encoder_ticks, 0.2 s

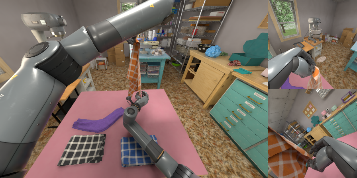R joints 20 -1 -37 82 -68 -72 164, 655 -49 286, 97 16 -17, 17 -99 1, 19, tips 17 31 122, 25 66 124, 6 66 124, -14 66 121. L joints 110 26 -63 66 53 -111 131, 684 -2 646, 54 -19 -82, -34 -94 0, 0, tips 17 -49 120, 24 -58 125, 6 -51 122, -13 -50 121. Torso joints 635. Base. Head 0 37. Camera 137 0 720, 80 0 -60, 0 -100 0
2274,2040,1625,2982,1269,1227,3912,19,17,31,122,25,66,124,6,66,124,-14,66,121,3298,2340,1335,2796,2654,788,3543,0,17,-49,120,24,-58,125,6,-51,122,-13,-50,121,635,0,0,2048,2047,2471

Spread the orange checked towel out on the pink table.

2274,2040,1625,2981,1269,1227,3912,19,17,31,123,25,65,124,6,66,124,-14,65,121,3298,2340,1335,2796,2654,788,3544,0,22,-71,107,23,-38,116,6,-46,120,-13,-50,121,635,0,0,2048,2047,2471
